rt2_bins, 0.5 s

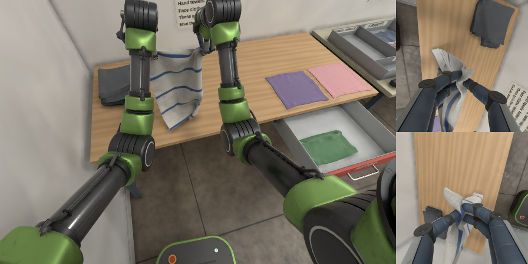R 767 -149 1206, 34 0 -94, -90 -30 -33, 0, tips 0 -9 143, 12 8 144, -12 8 144. L 767 50 1208, 34 0 -94, 93 15 34, 0, tips 0 7 145, 12 -8 146, -12 -9 146. Base. Head -10 55. Camera 108 -13 1616, 56 -10 -82, -17 -99 0

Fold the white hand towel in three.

0 128 128 164 128 128 128 255 128 128 128 128 128 128 128 128 128 128 128 164 128 128 128 255 128 128 128 128 128 128 128 128 128 128 128 128 128 128
